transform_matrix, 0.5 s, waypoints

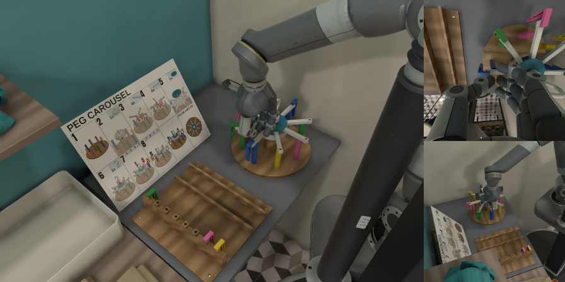R 340 366 156, 10 -5 -99, 89 -44 11, 1, tips 0 -10 172, 30 13 177, 0 14 177, -30 13 176. Base. Camera -388 292 847, 68 20 -71, 24 -97 -4
matrix: 0.445 0.890 0.098 0.340 0.895 -0.443 -0.050 0.366 -0.001 0.110 -0.994 0.156; gripper: 0.001; thumb: 0.000 -0.010 0.172; index: 0.030 0.013 0.177; middle: 0.000 0.014 0.177; ring: -0.030 0.013 0.176
base: 0.000 0.000 0.000

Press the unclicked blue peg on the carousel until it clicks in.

matrix: 0.452 0.888 0.079 0.346 0.892 -0.451 -0.037 0.363 0.003 0.087 -0.996 0.139; gripper: 0.014; thumb: 0.000 -0.019 0.176; index: 0.030 0.018 0.178; middle: 0.000 0.018 0.178; ring: -0.030 0.017 0.178
